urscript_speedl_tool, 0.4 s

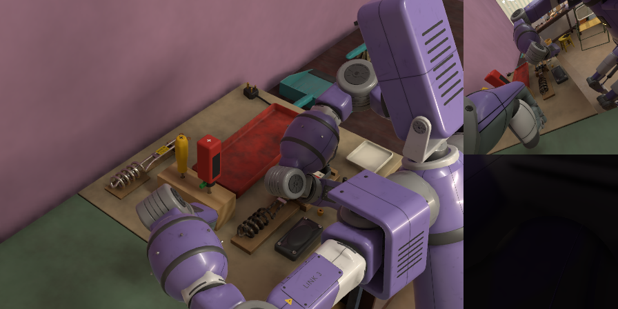R 291 1023 1080, 28 71 64, 93 -3 -36, 4, tips 15 32 125, 16 58 126, 7 44 67, -10 42 60. L -38 945 829, 0 100 0, -49 0 -87, 0, tips 21 -44 80, 17 -46 124, 6 -44 75, -10 -40 66. Base. Camera 1926, 1 64 77, 100 -2 0

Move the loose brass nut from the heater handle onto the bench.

speedl(in_tool([-0.056, 0.009, 0.041, 0.03, 0.25, -0.05]), a=5) # right
rq_move(255) # right
set_thumb([0.000, 0.000, 0.000]) # right
set_index([0.000, 0.000, 0.000]) # right
set_middle([0.000, 0.000, 0.000]) # right
set_ring([0.000, 0.000, 0.000]) # right
speedl(in_tool([0.000, 0.000, 0.000, 0.00, 0.00, 0.00]), a=5) # left
rq_move(255) # left
set_thumb([0.000, 0.000, 0.000]) # left
set_index([0.000, 0.000, 0.000]) # left
set_middle([0.000, 0.000, 0.000]) # left
set_ring([0.000, 0.000, 0.000]) # left
set_base([0.000, 0.000, 0.000])
